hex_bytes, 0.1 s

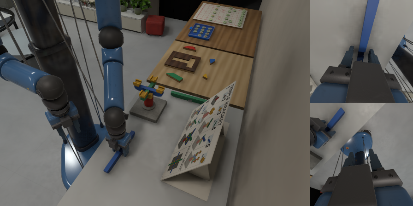R -307 663 486, 0 100 0, -81 0 -59, 46. L -136 824 507, 0 100 0, -89 0 45, 46. Base. Camera 842, 1 72 70, 100 -2 0

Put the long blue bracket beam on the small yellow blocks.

800800800800800800817800800800800800800E90800800800
